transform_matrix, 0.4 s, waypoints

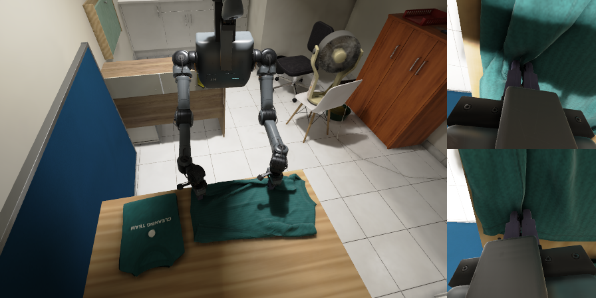R 665 -188 800, 0 0 -100, 93 36 0, 8. L 633 212 801, 0 0 -100, 99 11 0, 8. Base. Camera 1256 -118 1838, -66 6 -75, 9 100 1
right matrix: -0.359 0.933 0.004 0.665 0.933 0.359 -0.001 -0.188 -0.002 0.004 -1.000 0.800; gripper: 0.008
left matrix: -0.111 0.994 0.001 0.633 0.994 0.111 0.004 0.212 0.003 0.002 -1.000 0.801; gripper: 0.008
base: 0.000 0.000 0.000

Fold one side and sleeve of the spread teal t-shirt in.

right matrix: -0.359 0.933 0.003 0.662 0.933 0.359 0.000 -0.189 -0.001 0.003 -1.000 0.800; gripper: 0.004
left matrix: -0.110 0.994 0.001 0.629 0.994 0.110 0.003 0.211 0.003 0.001 -1.000 0.800; gripper: 0.004
